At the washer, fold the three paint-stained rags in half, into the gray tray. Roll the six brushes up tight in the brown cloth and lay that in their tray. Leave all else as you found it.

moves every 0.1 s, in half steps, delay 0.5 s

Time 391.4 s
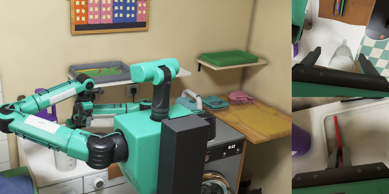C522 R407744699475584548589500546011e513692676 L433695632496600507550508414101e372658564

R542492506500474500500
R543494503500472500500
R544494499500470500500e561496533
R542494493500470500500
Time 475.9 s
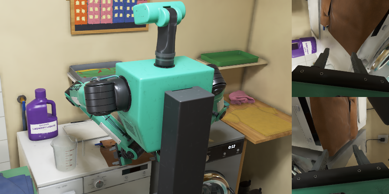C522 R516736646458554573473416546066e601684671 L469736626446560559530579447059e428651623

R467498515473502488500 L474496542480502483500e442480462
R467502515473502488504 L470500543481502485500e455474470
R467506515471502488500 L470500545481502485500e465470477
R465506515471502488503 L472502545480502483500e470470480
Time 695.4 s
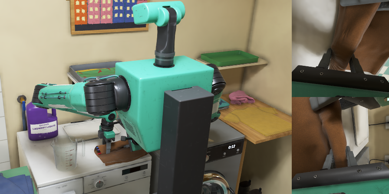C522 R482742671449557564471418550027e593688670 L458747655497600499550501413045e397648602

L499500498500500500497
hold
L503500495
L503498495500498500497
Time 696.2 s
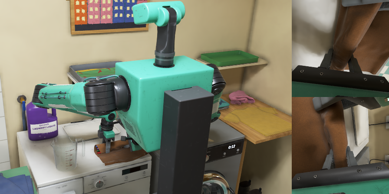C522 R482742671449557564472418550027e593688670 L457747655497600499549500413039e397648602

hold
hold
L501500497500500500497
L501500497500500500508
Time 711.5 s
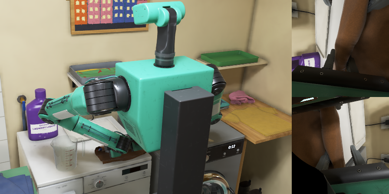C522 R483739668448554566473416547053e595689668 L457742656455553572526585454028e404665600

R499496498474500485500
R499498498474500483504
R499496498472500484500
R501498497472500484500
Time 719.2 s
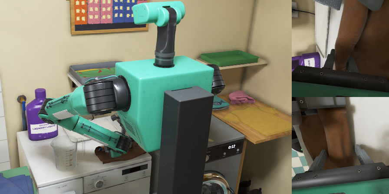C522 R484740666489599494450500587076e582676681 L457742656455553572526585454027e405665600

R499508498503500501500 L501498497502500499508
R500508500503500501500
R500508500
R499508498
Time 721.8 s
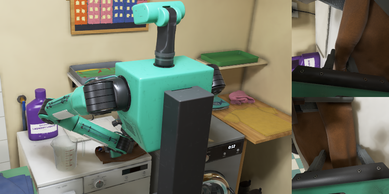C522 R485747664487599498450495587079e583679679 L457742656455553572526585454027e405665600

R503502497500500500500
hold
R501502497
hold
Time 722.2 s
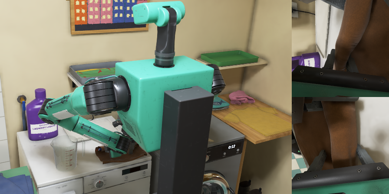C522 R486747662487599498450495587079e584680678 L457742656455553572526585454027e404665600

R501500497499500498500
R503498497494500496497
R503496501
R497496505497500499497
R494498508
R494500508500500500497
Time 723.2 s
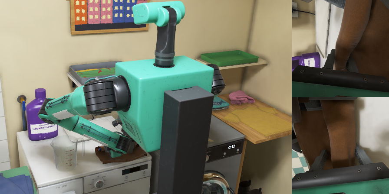C522 R486747663490599494450500587073e583679679 L457742656455553572526585454027e404665600

R497498503
R497498503500500500497
R497498505
R497498505502500499497
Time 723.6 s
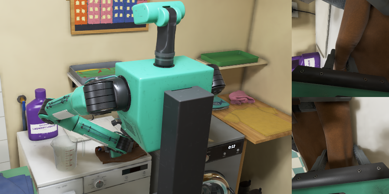C522 R485747665490599494450500587067e582679679 L457742656455553572526585454027e405665600

hold
R500498500501500502497
hold
R501498497500500500497
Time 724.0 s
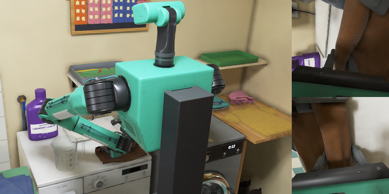C522 R484747666490599494450500587061e581679679 L457742656455553572526585454027e405665600

hold
R499498498500500500497
hold
R500498500500500500497
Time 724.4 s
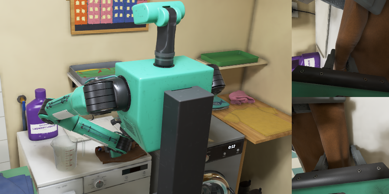C522 R484747667489599494450499587055e581679679 L457742656455553572526585454027e405665600

hold
R501500497500500500497 L499498498500500500508
R501500497
R501498497500500500497
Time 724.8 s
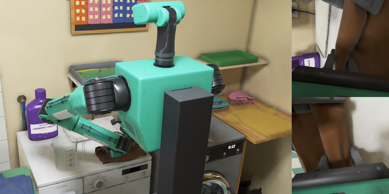C522 R484747667489599494450500587049e581679679 L457742656455553572526585454027e405665600

hold
R499500498500500500497
hold
R501500497
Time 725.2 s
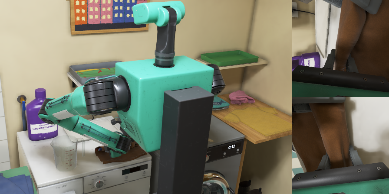C522 R484747667489599494450500587044e581679679 L457742656455553572526585454026e404665600

R501500497
R501500497499500498497
R499500498500500500508
R499500498500500500508
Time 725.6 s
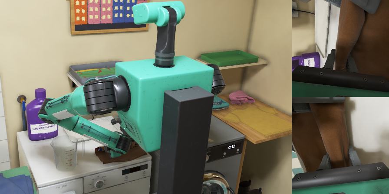C522 R484747667489599494450499587041e581679679 L457742656455553572527585454026e404665600

hold
hold
hold
hold
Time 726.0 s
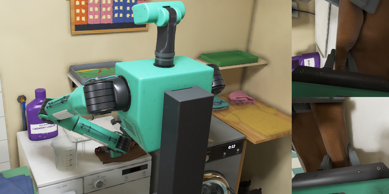C522 R484747667489599494450500587038e581679679 L457742656455553572527585454026e404665600

hold
R499500498
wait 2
L501496497500500500510
L503494495
L504490494
R500498500500500500497 L503490491500500500507
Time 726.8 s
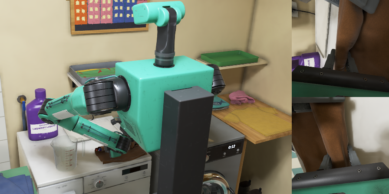C522 R484747667489599494450499587038e581679679 L457742656455553572527585454026e404665600

L503488491
R501498497 L505490488497500499509
R501498497500500500497 L508490487493500498500
L508490485491500497508
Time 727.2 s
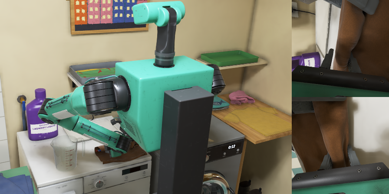C522 R484747667489599494450500587037e581679679 L457742655455553572527585454037e404665600

R500498500500500500497 L506490487489500493500
L505492488487500492504
L504496492482500489500
L501498496482500489500
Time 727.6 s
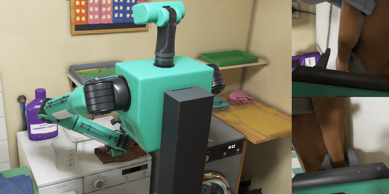C522 R484747667489599494450500587031e581679679 L458740653456555571527584453053e404664600

L499498498
hold
hold
hold
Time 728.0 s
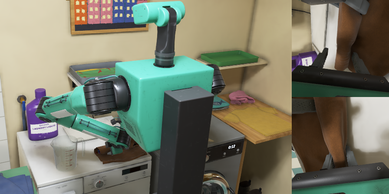C522 R484747667489599494450500587028e581679679 L460738651458563565531577445065e402663599

hold
hold
L499498498485500492504
L500496500472500484508
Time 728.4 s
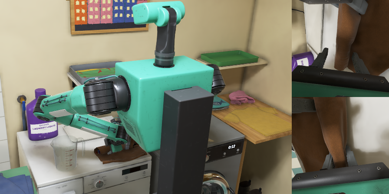C522 R484747667489599494450500587028e581679679 L460738651461569561534572440065e400661598

L500496500467500483500
L499498498470500484500
L500500500472500484500
L500502500472500484500e488474502
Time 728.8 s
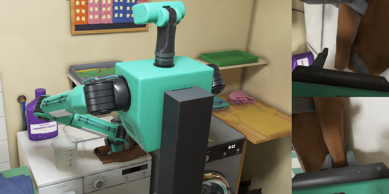C522 R484747667489599494450500587028e581679679 L460738651461570560535572439065e400661598

L498504501472500484500
L497504503472500484503
L498508501472500484500
L498506501472500484500
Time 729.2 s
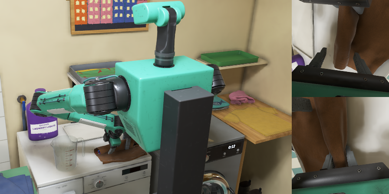C522 R484747667489599494450500587028e581679679 L460738651471586542543551425073e396656598

L498504501472500484500
L499504503474500485500
L500504500479500488500
L500502500484500490500
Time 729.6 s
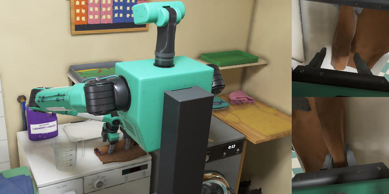C522 R484747667489599494450500587028e581679679 L459739652482596523547529417076e394651598

hold
hold
hold
hold
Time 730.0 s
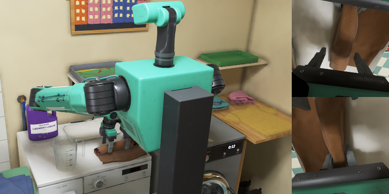C522 R484747667489599494450500587028e581679679 L459741653494600504550506413076e394650598

hold
hold
hold
L501498497
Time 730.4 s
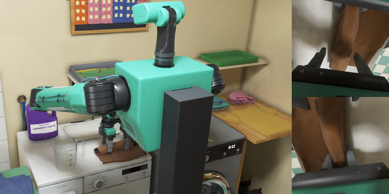C522 R484747667489599494450500587028e581679679 L459741653497600498550500413076e395651599

hold
hold
hold
hold
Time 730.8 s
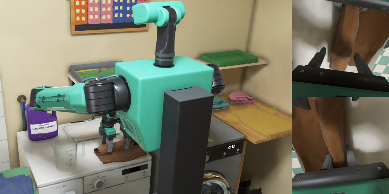C522 R484747667489599494450500587028e581679679 L459741653497600499550500413076e395651599

hold
hold
hold
hold
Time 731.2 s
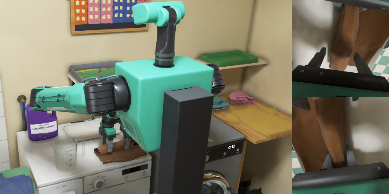C522 R484747667489599494450500587028e581679679 L459741653497600499550500413076e395651599

hold
hold
hold
hold
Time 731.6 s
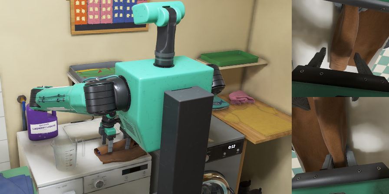C522 R484747667489599494450500587028e581679679 L459741653497600499550500413076e395651599

hold
hold
hold
hold
hold
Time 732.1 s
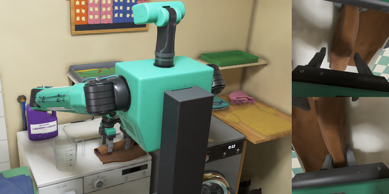C522 R484747667489599494450500587028e581679679 L459741653497600499550500413076e395651599

hold
hold
hold
hold
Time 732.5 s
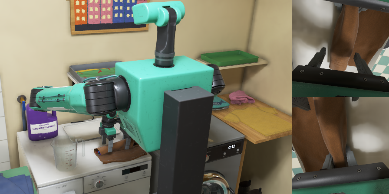C522 R484747667489599494450500587028e581679679 L459741653497600499550500413076e395651599

hold
hold
hold
hold
hold
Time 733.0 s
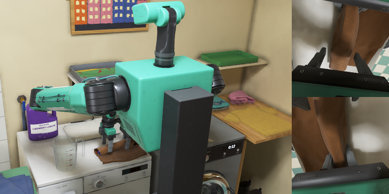C522 R484747667489599494450500587028e581679679 L459741653497600499550500413076e395651599

hold
hold
hold
hold
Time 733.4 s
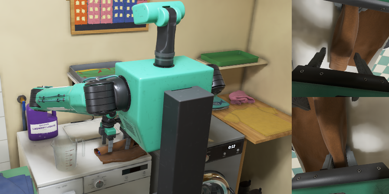C522 R484747667489599494450500587028e581679679 L459741653497600499550500413076e395651599

hold
hold
hold
hold
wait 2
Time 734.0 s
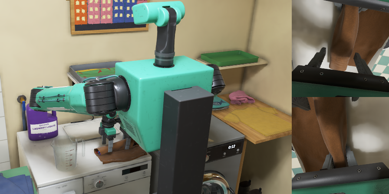C522 R484747667489599494450500587028e581679679 L459741653497600499550500413076e395651599

hold
hold
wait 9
L503492491500500500497
L508486485503500501500e496490501
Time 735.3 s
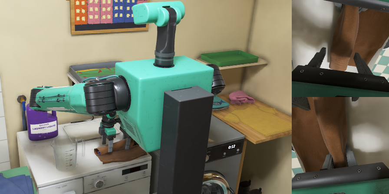C522 R484747667489599494450500587028e581679679 L459741653497600499550500413076e395651599

L509484482503500501497
L509484482503500501500
L509484482503500501497
L510484484503500501500
L507490489503500501497
hold
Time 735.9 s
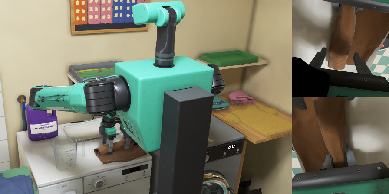C522 R484747667489599494450500587028e581679679 L460739651496600500550502413070e394650599

L499498498500500500497
hold
L499498498500500500497
hold
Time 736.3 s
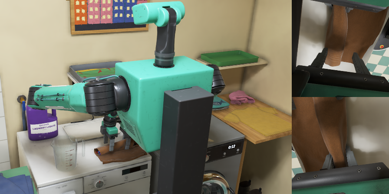C522 R484747667489599494450500587028e581679679 L462736648495600501550503413064e393648598

L501498497500500500497
hold
L504500494500500500497
L505502490
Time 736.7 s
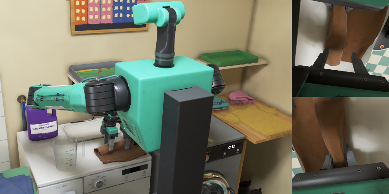C522 R484747667489599494450500587028e581679679 L462736648495600502550504413058e393648598

L508504485501500502497
L511504482
L512504479503500501497
L510506480
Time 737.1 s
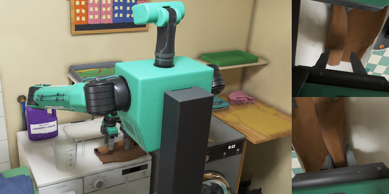C522 R484747667489599494450500587028e581679679 L462736648495600501550504413052e393648598

L508510485503500501497
L504514492503500501500
L501518497503500501497
L499520498503500501500
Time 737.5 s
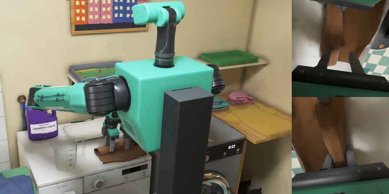C522 R484747667489599494450500587028e581679679 L463737645494600502550504413046e393649598

L499522498503500501497
L499524496
L499522496498500501497
hold
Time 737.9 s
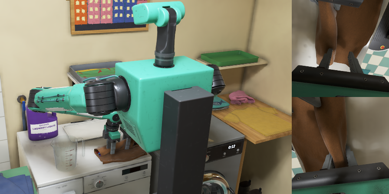C522 R484747667489599494450500587028e581679679 L465739643494600504550507413040e393651597

L498518494496500499497
hold
L498518494496500499497
hold
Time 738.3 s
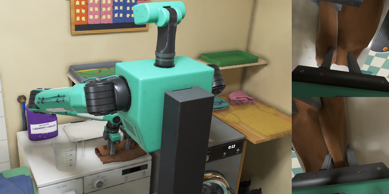C522 R484747667489599494450500587030e581679679 L465741643492599508549510414034e394652597

L499518492494500500497
hold
L499522492493500498497
L498526492
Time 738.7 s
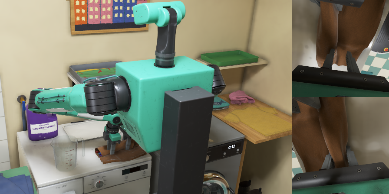C522 R484747667489599494450500587030e581679679 L465741643492599508550511414029e394653597

R499498498500500500500 L499498498500500500497
hold
L501502497498500501497
hold
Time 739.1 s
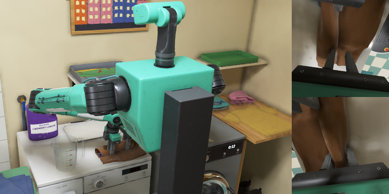C522 R484747667489599494450499587030e581679679 L465741644492599508550511414024e394653597

L501496497500500500497
hold
L499498498500500500497
hold
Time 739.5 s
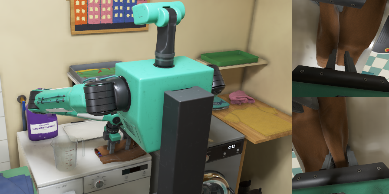C522 R484747667489599495450499586030e581679679 L464741644492599509550512414018e394653597

L501500497500500500497
hold
L501498497500500500497
hold
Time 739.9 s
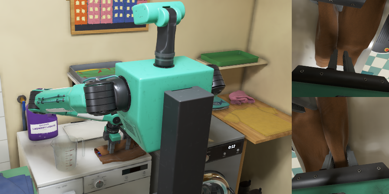C522 R484747667489599494450499587030e581679679 L465741644492599509550512414012e394653597

hold
hold
hold
hold
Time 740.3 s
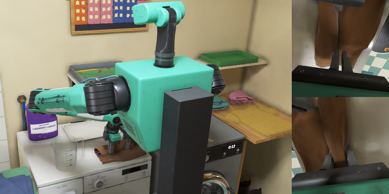C522 R484747667489599494450500587030e581679679 L465741643492599508550512414000e394653597

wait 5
L501500497
L502504493497500499500
L503506491
L503506491497500499500
L502506493497500499500
L501508496
L501508497
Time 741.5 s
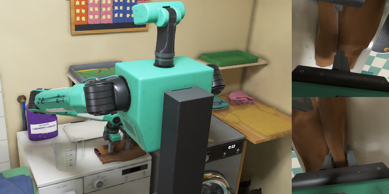C522 R484747667489599494450499587030e581679679 L465741643492599508550511414000e394653597

L502508499
L502508499
L499510498
L500508500
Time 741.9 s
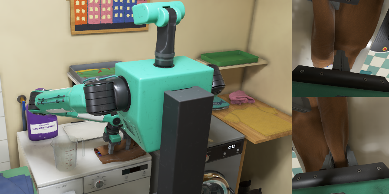C522 R484747667489599494450499587030e581679679 L465743642493600506550509414000e394654596

L497504503
L497502503
hold
hold
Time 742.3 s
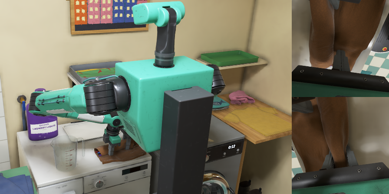C522 R484747667489599494450499587030e581679679 L465745642493600506550509414000e395655596

hold
hold
hold
hold
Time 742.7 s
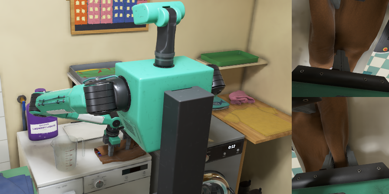C522 R484747667489599494450499587030e581679679 L465746643493600506550509414000e395656596

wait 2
L502500499
L500502500
hold
L499502498
hold
L501500497
L501500497
hold
